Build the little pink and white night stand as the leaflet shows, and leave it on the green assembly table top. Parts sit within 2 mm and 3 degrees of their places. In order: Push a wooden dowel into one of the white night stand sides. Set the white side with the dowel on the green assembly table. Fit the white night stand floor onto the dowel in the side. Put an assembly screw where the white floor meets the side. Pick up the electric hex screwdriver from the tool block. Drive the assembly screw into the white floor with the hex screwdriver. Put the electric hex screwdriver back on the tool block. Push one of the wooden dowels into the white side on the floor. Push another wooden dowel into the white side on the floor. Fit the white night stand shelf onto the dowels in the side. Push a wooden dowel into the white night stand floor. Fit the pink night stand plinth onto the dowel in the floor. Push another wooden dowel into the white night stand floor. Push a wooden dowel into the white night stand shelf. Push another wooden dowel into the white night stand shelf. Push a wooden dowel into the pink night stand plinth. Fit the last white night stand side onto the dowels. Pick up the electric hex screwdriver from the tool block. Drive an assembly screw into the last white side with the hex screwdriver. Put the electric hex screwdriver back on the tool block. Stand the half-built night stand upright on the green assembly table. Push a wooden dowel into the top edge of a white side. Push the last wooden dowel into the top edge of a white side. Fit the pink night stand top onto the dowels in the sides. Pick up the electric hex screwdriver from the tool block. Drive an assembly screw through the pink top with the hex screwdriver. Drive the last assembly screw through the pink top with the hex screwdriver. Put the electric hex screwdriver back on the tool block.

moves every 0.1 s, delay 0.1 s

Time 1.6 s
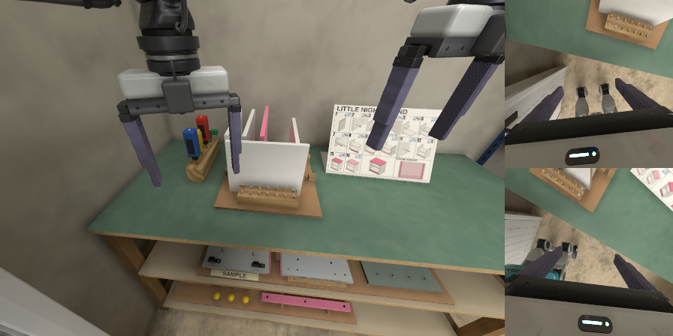C536 R564534325500600500596500526128e611489270 L472550320500600500596500526128e421485265 E485536

hold
R500498500 L500498500
R500491500e500491500 L500491500e500491500
R500483500e500482500 L500483500e500482500
R500477500e500478500 L500477500e500478500
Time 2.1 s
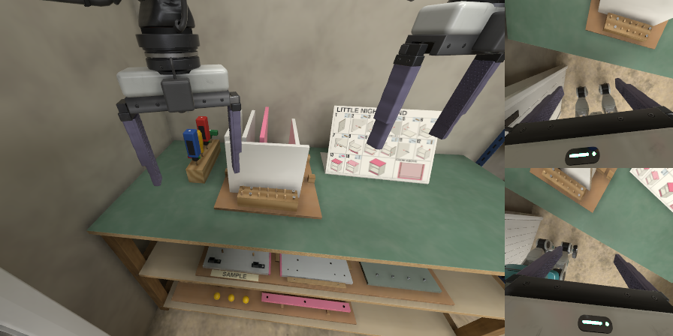C536 R564534325500600500596500526128e611488270 L472549320500600500596500526128e421485265 E485536

R500474500e498477500 L500474500e501478499
R500476500e498478500 L500475500e501479499
R500480500e500480500 L500480500e500480500
R500481500e501480500 L500482500e499480500
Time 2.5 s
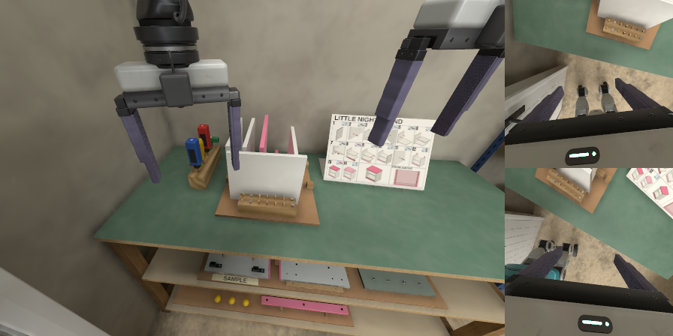C536 R564532325500600500596500526128e610488270 L472548320500600500596500526128e421485265 E485536

R500480500e500480500 L500481500e499480500
R500483500e501481500 L500482500e499481500
R500490500e502485500 L500489500e499484501
R500497500e502494500
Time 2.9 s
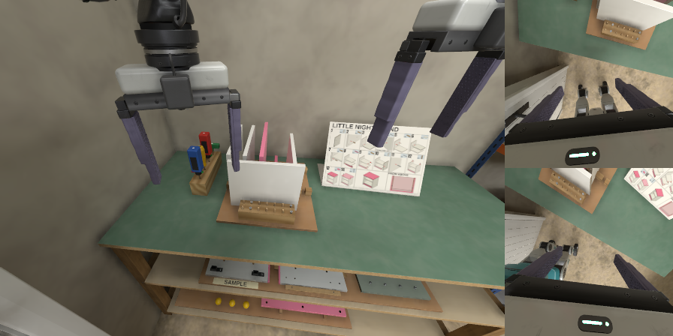C536 R564534325500600500596500526128e611488270 L472549320500600500596500526128e421485265 E485536

hold
hold
hold
hold
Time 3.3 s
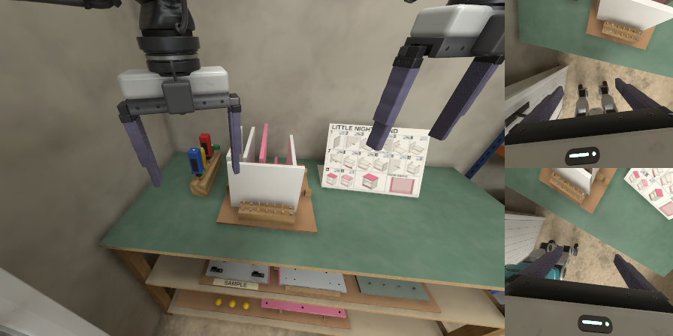C536 R564534325500600500596500526128e611488270 L472550320500600500596500526128e421485265 E485536

E507503
E529511
E557521
E576528
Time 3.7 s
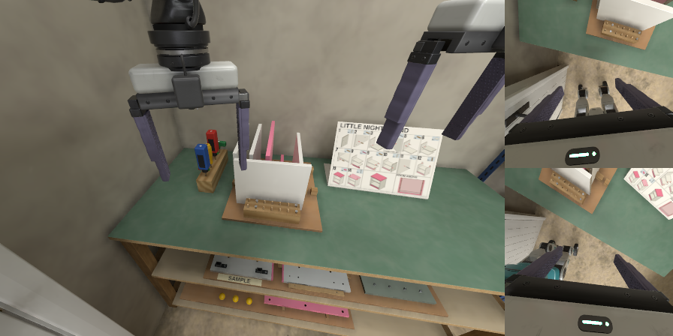C539 R577533315500600500599500512128e615487254 L485549324500600500599500512128e427484277 E493539

E573527
E550518
hold
hold
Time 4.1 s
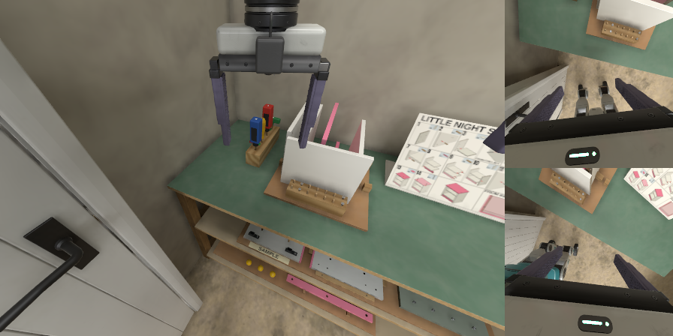C543 R593532297500600500600500491128e617486230 L505547325500600500600500491128e438483291 E505543

hold
hold
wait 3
R501500500500501500500
R505500499501503500500
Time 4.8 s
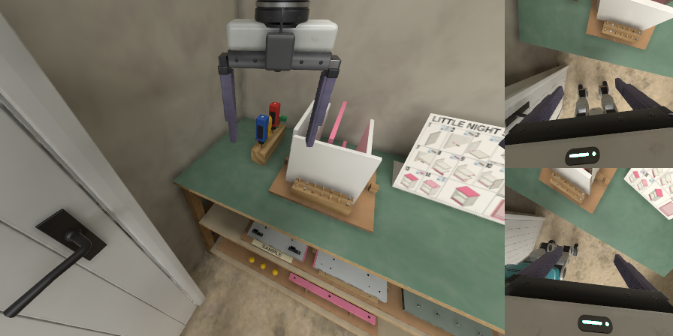C544 R593532296500600500599500490128e617486229 L506547325500600500600500490128e438483292 E506543

R510501497502505500500
R514502496502508501500
R518503495503511501500e507508487
R521505494503513501500e508510483
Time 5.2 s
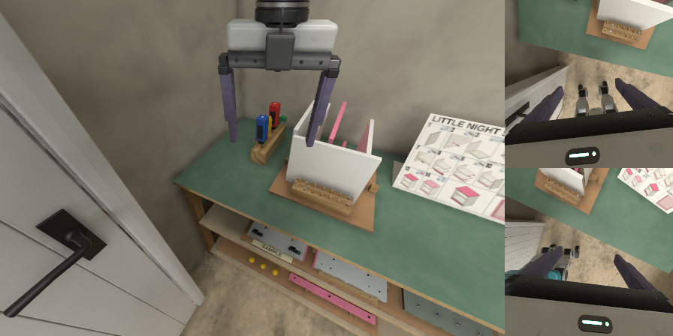C544 R600533295499600504597502475128e620489224 L506547325500600500600500490128e438483292 E506543

R523507493504515502500e510515482
R525510492504517503500e512520482
R525513492504518503500e512523483
R524517494504518504500e512526484
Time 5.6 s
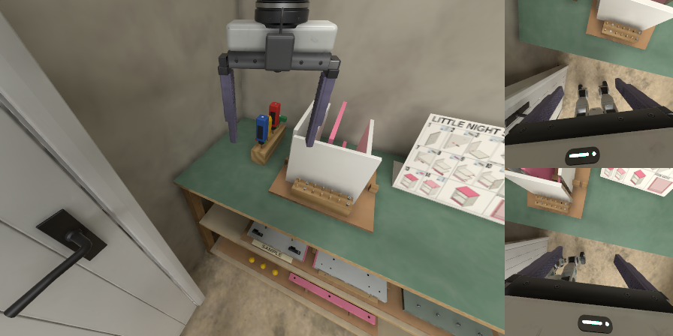C544 R610537292496599510589508454128e625498216 L506547325500600500600500490128e438483292 E506543

R521520496504518505500e512529487
R517523498503518505500e512533491
R512526502503517506500e511535495
R506527507503516507500e510536500
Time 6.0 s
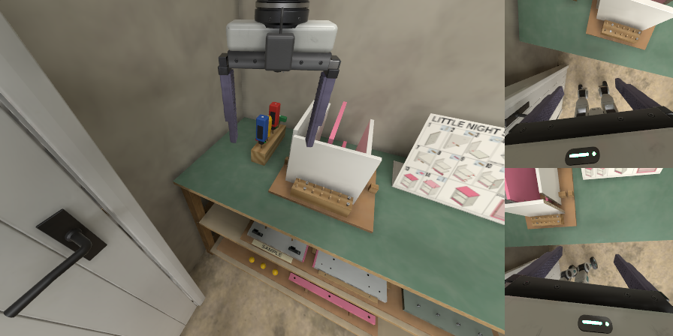C544 R617547291491598518572519433128e631513212 L506547325500600500600500490128e438483292 E506543

R500527512502515507500e509537506
R493527517502513506500e508538513
R487525521502511505500e505535518
R481520525503509504500e503532522
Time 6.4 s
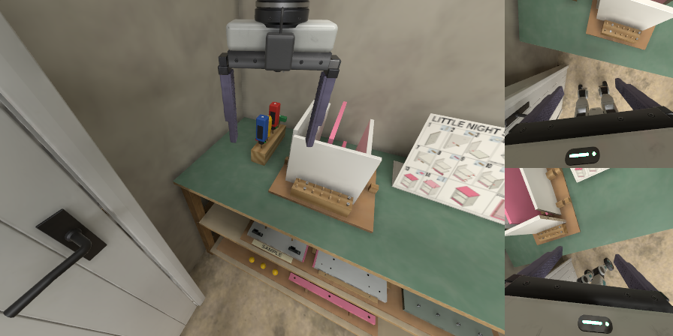C544 R615558298486596524555528421128e634529217 L506547325500600500600500490128e438483292 E506543

R476516528503508504500e501527528 Le500499501
R471511531503506503500e499522533
R467505533504505501500e497516537
R465501531504504500500e495510536
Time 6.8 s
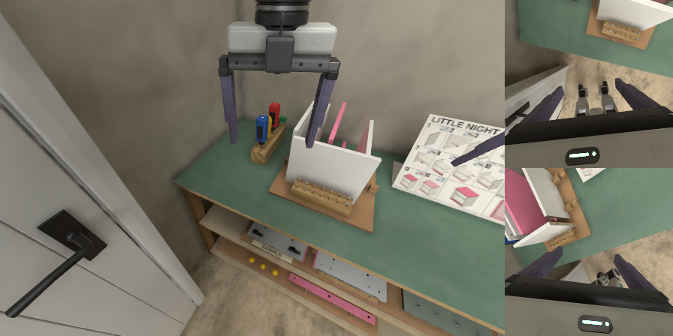C544 R601564313485594530545534417128e634540231 L506547325500600500600500490128e438483292 E506543

R465497529505503499500e494505534
R465494527506502499500e493500531
R467491524506502498500e492497530
R469489521506501497500e490494530
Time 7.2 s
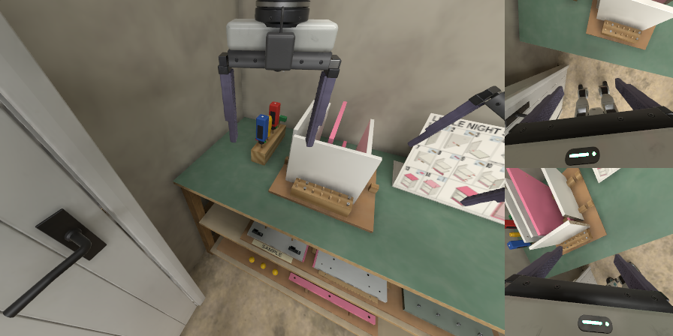C544 R587561323488592537543538418128e630540246 L506547325500600500600500490128e438483292 E506543

R471488518506501497500e490492527
R474489515505501497500e493490520
R479490512505500497500e492491518
R483491510505500498500e493493514
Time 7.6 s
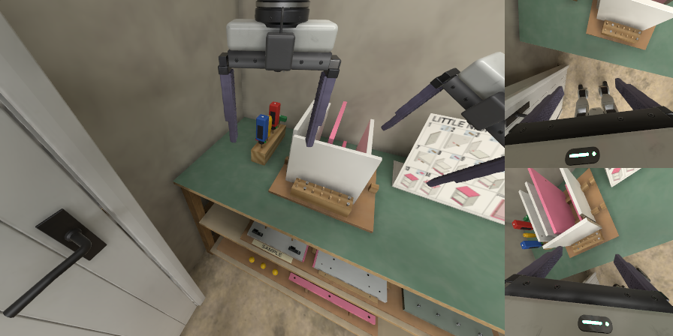C544 R576556330494590544544542421128e626536256 L506547325500600500600500490128e438483292 E506543

R486493507504500499500e494493511
R490495505502500499500e496494508
R495497503501500499500
hold
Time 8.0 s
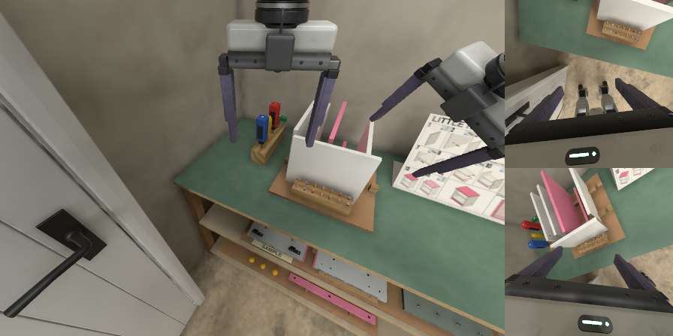C544 R572554332496588547544544422128e624534260 L506547325500600500600500490128e438483292 E506543

hold
L500500500500500500460
L500500500500500500460
L500500500500500500460
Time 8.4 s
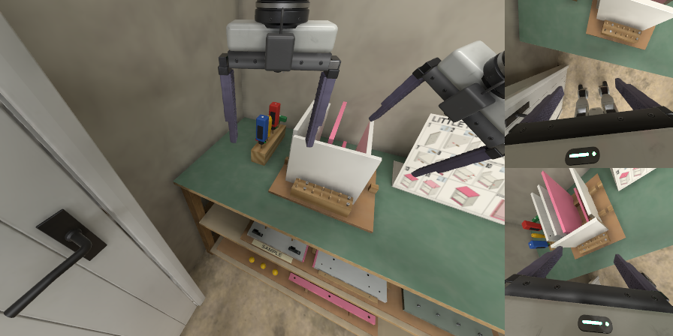C544 R572554333496588547544544422128e624534260 L506547325500600500600500490128e438483292 E506543

hold
L500500500500500500460
L500500500500500500460
L500500500500500500460
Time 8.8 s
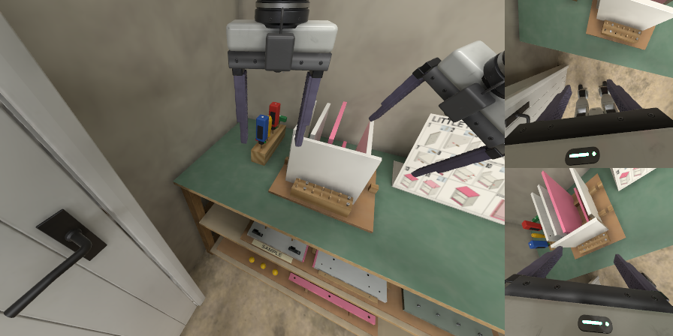C544 R572554332496588547545544422128e624534260 L506547325500600500600500490088e438483292 E506543

L500500500500500500460
L500500500500500500465
hold
hold
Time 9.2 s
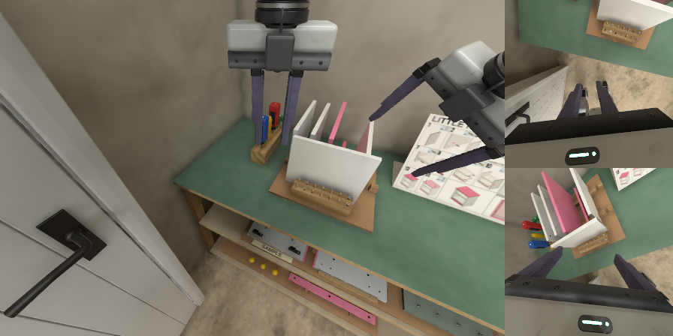C544 R572554332496588547544544422128e624534260 L506547325500600500600500490036e438483292 E506543

hold
B501500497
B505500488
R500500500 B511500475
B516499462
R502501501 B521499451
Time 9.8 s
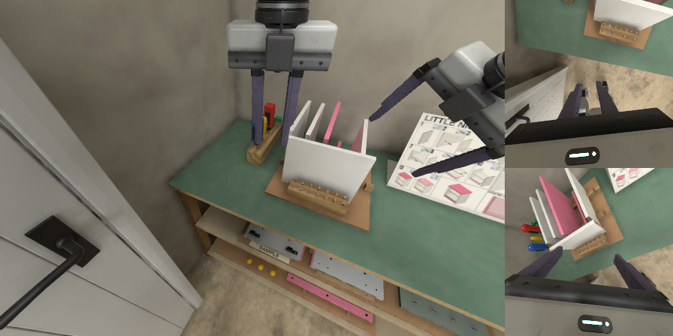C544 R572554332496588548545544422128e625534259 L506547325500600500600500490036e440483294 E506543

L502500500 B525499441
R501500499 B528499433
B530498428
B531498426
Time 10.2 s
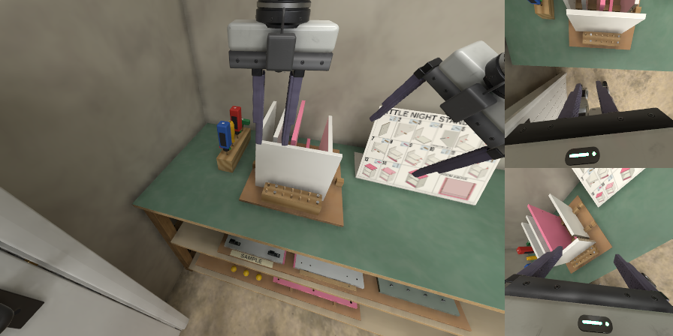C544 R572554332496588548545544422128e626534258 L506547325500600500600500490036e441483296 E506543

B531498426
B531498428
B529498433
B525498439
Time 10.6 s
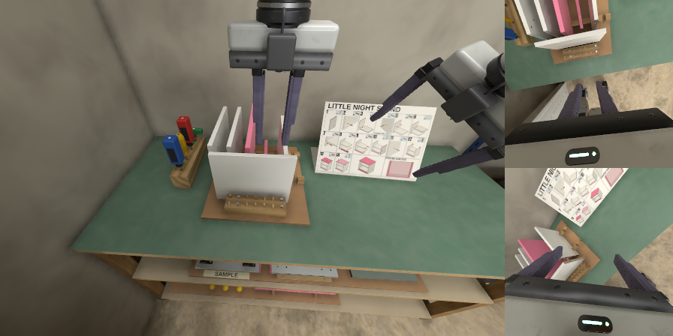C544 R572554332496588548544544422128e626534258 L506547325500600500600500490036e441483295 E506543

R500500500 B521498448
B517499459
R499500500 L499500500 B512500471
B507500484
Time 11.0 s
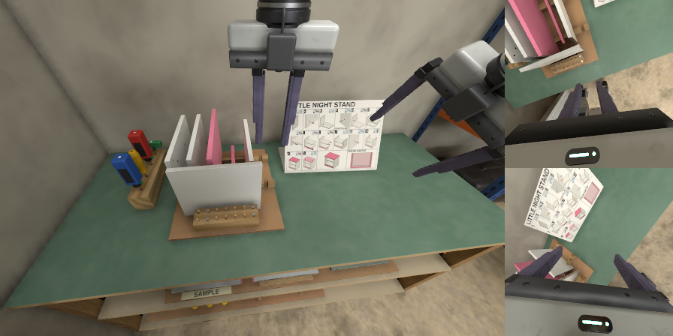C544 R572554332495588548544544422128e625534259 L506547325500600500600500490036e439483293 E506543

R498499500 L498499500
L499499499
hold
hold
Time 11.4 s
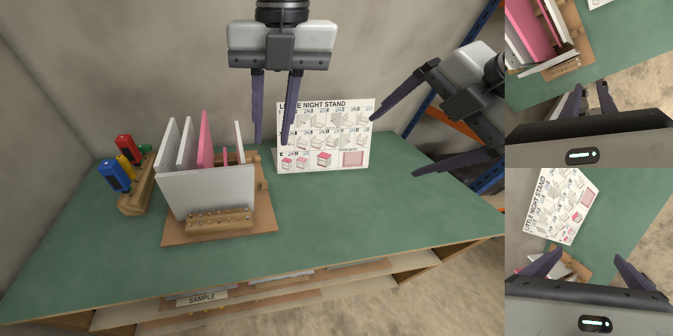C544 R572554332496588547544544422128e624534260 L506547325500600500600500490036e438483292 E506543

hold
L510498497497498493500
L520495494495495486500
L523494494494494483500
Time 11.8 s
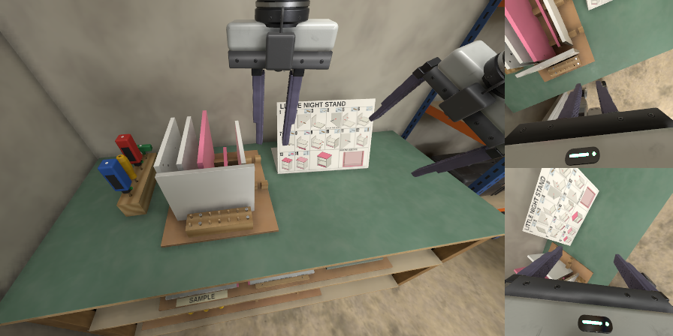C544 R572554332496588547544544422128e624534260 L510546324510599497599490494036e436484293 E506543

L523493494494494483500
L522492495494494483500
L520492497494494483500
L516492500494493483500e480509504
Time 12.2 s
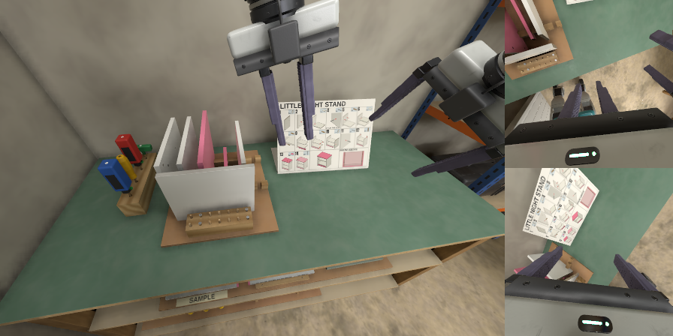C544 R572554332496588548544544422128e624534260 L519543322533594491595468504036e428489296 E506543

L513491503494492484500e479510503
L509490506494492484500e478512503
L506489510494491484500
L502489514494490485500
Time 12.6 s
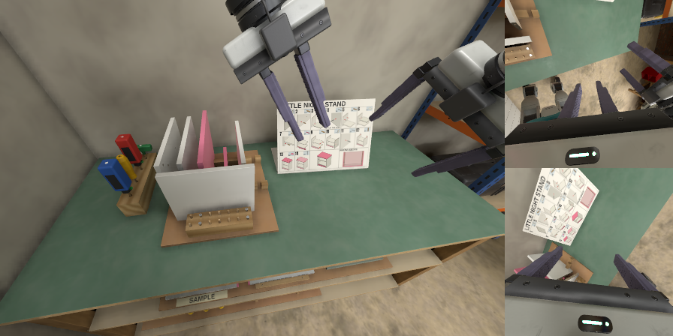C544 R572554332496588547544544422128e624534260 L524539324556582488583447518036e419493297 E506543

L499489515493490486500
L498488517493489486500
L496488518494489486500
L495487519494489486500
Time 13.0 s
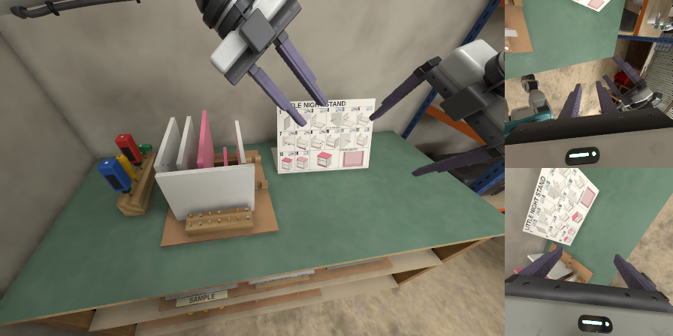C544 R572554332496588547544544422128e624534260 L523534331574567491565433536036e409500298 E506543

L495487520494489486500
L495487519494489486500
L495487519494489486500
L494488520494489486500e484513497
